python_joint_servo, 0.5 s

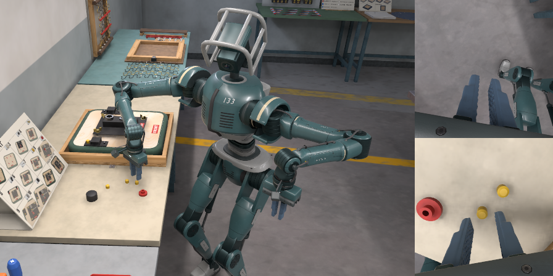R joints 77 50 -94 115 -104 82 67, 395 -192 45, 0 -1 -100, -2 -100 1, 30. L joints 72 102 -66 120 97 -94 26, 295 453 186, -1 -1 -100, 11 -99 1, 14. Torso joints 398. Base. Camera 1181 964 1030, -63 -60 -50, -71 71 4
right.servo_j([1.344, 0.875, -1.634, 2.011, -1.807, 1.426, 1.173])
right.gripper.move(0.030)
left.servo_j([1.258, 1.780, -1.158, 2.103, 1.694, -1.635, 0.450])
left.gripper.move(0.014)
torso.move(0.398)
base.move(0.000, 0.000, 0.000)

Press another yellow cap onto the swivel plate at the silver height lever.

right.servo_j([1.304, 0.862, -1.651, 1.986, -1.849, 1.387, 1.164])
